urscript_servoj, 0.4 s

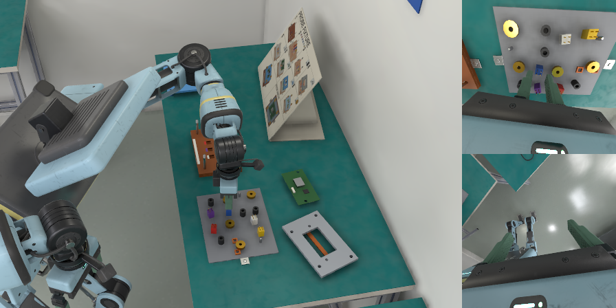R joints 29 131 36 121 142 -91 46, 328 -281 347, 0 0 -100, 0 -100 0, 110. L joints 138 55 -115 117 94 -76 76, 458 269 64, 0 0 -100, 29 -96 0, 26. Torso joints 361. Base. Camera 785 -789 1337, -21 68 -70, 96 29 0
servoj([0.5008, 2.2939, 0.6355, 2.1123, 2.4723, -1.5911, 0.8081]) # right
rq_move(0) # right
servoj([2.4037, 0.9615, -2.0103, 2.0399, 1.6422, -1.3277, 1.3210]) # left
rq_move(195) # left
set_torso([0.361])
set_base([0.000, 0.000, 0.0000])

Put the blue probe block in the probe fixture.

servoj([2.3591, 0.9553, -2.0222, 2.0310, 1.6006, -1.2931, 1.3274]) # left
